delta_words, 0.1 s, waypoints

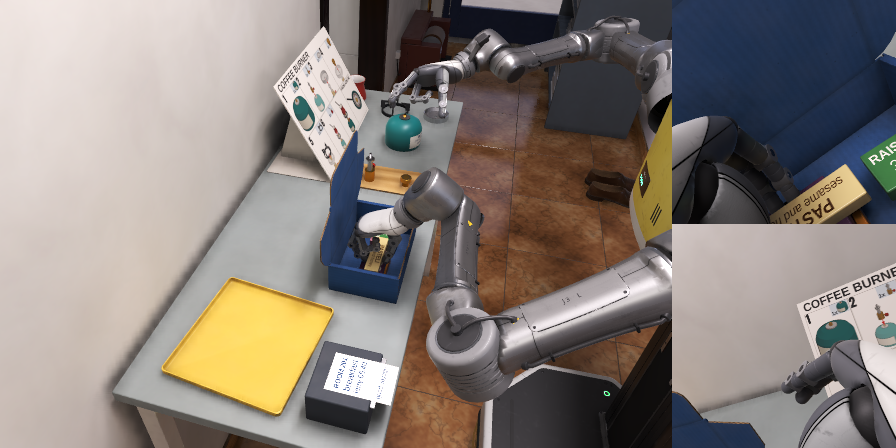R 192 616 1145, -38 50 -78, -90 0 44, 104, tips 9 -10 133, 26 112 135, 6 113 135, -11 43 71. L 83 811 841, 0 100 0, 96 0 -28, 27, tips 15 -27 134, 26 -71 135, 7 -71 136, -11 -46 60. Base. Camera 875, 0 65 76, 100 0 0

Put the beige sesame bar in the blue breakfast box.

R right 0t500500500i499500500m500500500r500500501 L away 1 open 1t500500500i500500500m500500500r500500500 B501500500
